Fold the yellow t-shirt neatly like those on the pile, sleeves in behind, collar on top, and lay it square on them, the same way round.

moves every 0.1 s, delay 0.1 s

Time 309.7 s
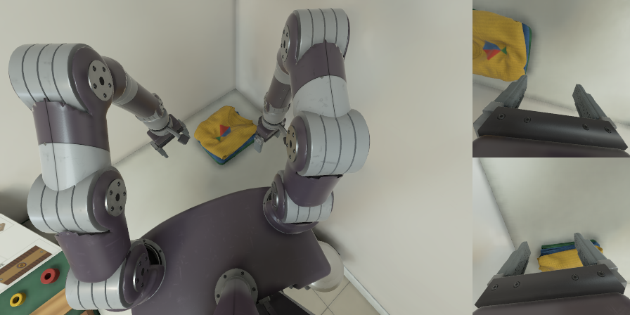C565 R528678353500600500425500434088e529556328 L444669339504600503428505430091e442550303

L492499473497500503500
L494499476
L495499480498500501500
L496499485
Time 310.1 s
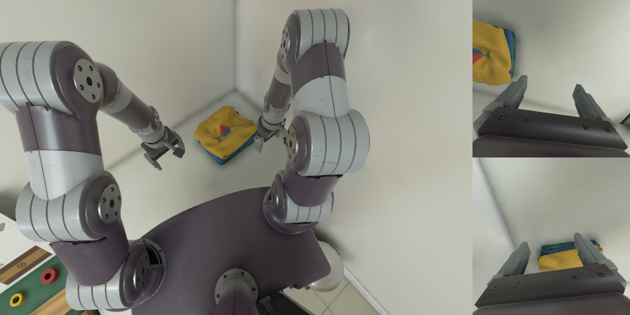C565 R528678353500600500425500434088e529556328 L441669329501600501428502430091e441548300

L498500491499500501500
L499500497
hold
hold
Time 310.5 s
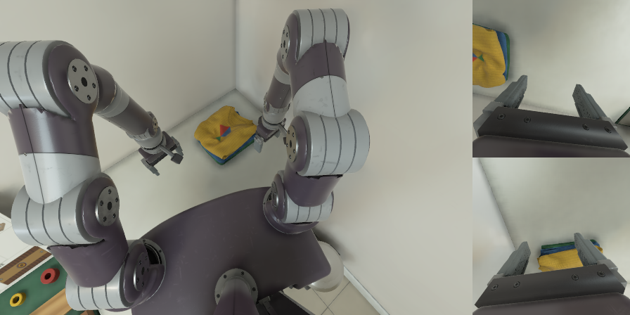C565 R528678353500600500425500434088e529556328 L441669327500600500428500430091e441547300

hold
hold
hold
hold
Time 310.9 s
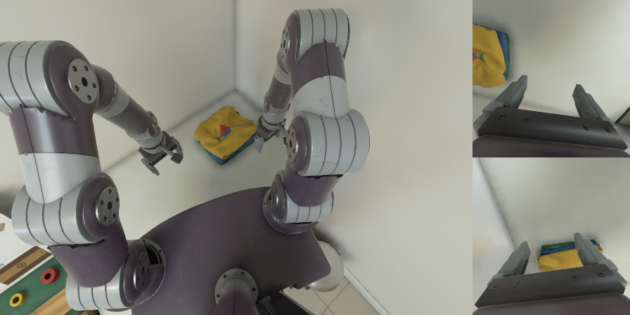C565 R528678353500600500425500434088e529556328 L441669327500600500428500430091e441547300

hold
hold
hold
hold
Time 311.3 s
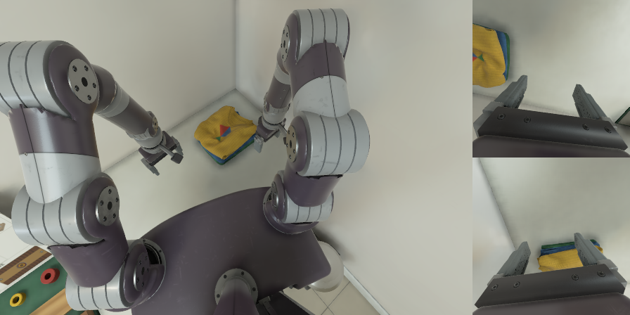C565 R528678353500600500425500434088e529556328 L441669327500600500428500430091e441547300

done
